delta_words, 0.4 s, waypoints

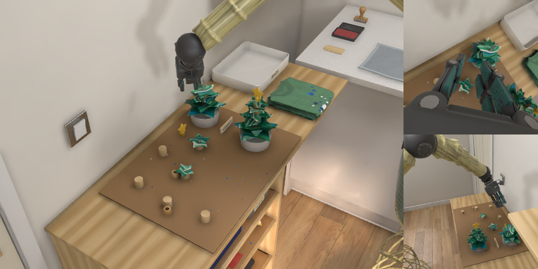R -71 887 1300, -8 84 53, 99 0 15, 32. Camera 1151, -2 65 76, 100 3 0

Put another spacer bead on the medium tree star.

R left 27 down 1 near 52 tipnear 7 cw 24
